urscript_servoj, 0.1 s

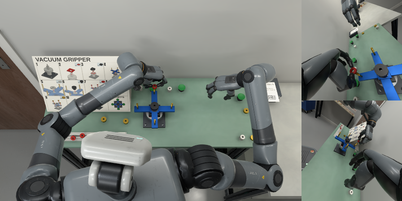R joints -21 52 40 120 96 -98 -52, 359 -453 212, 0 -1 -100, 50 87 0, 46, tips 17 15 123, 26 78 125, 6 78 125, -13 40 66. L joints 60 11 -57 88 65 -67 -8, 496 -207 177, -2 0 -100, -9 100 0, 8, tips 16 -29 108, 25 -61 109, 6 -45 63, -13 -42 57. Torso joints 749. Camera -39 -46 1141, 43 -12 -89, -25 -97 0
servoj([-0.3655, 0.9000, 0.6983, 2.0992, 1.6839, -1.7030, -0.9076]) # right
rq_move(132) # right
set_thumb([0.017, 0.015, 0.123]) # right
set_index([0.026, 0.078, 0.125]) # right
set_middle([0.006, 0.078, 0.125]) # right
set_ring([-0.013, 0.040, 0.066]) # right
servoj([1.0534, 0.1961, -0.9910, 1.5344, 1.1265, -1.1712, -0.1476]) # left
rq_move(235) # left
set_thumb([0.016, -0.029, 0.108]) # left
set_index([0.025, -0.061, 0.109]) # left
set_middle([0.006, -0.045, 0.063]) # left
set_ring([-0.013, -0.042, 0.057]) # left
set_torso([0.749])

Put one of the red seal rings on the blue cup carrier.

servoj([-0.3650, 0.8997, 0.6982, 2.0970, 1.6844, -1.7033, -0.9091]) # right
rq_move(133) # right
set_index([0.027, 0.078, 0.125]) # right
servoj([1.0441, 0.1984, -0.9956, 1.5344, 1.1186, -1.1593, -0.1534]) # left
rq_move(255) # left
set_thumb([0.019, -0.034, 0.106]) # left
set_index([0.024, -0.057, 0.107]) # left
set_ring([-0.014, -0.043, 0.057]) # left
